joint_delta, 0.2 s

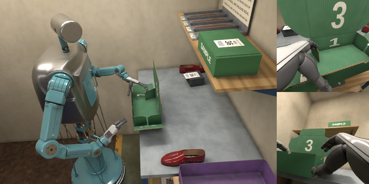R joints -20 43 -32 98 22 51 29, 309 -164 931, 57 77 -28, 53 -9 84, 64, tips 15 7 125, 21 86 126, 4 86 125. L joints -6 26 -10 121 38 -54 38, 401 146 927, 5 -64 -76, -100 -7 0, 96, tips -1 10 121, 21 -131 106, 3 -131 108. Torso joints 393. Base. Camera 485 -1147 1901, -4 80 -60, 100 -1 -8

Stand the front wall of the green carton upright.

R489443515433525588504501t500500500i500500500m500500500 L505500499494503495502500t500499500i495500500m503500501 B500500500
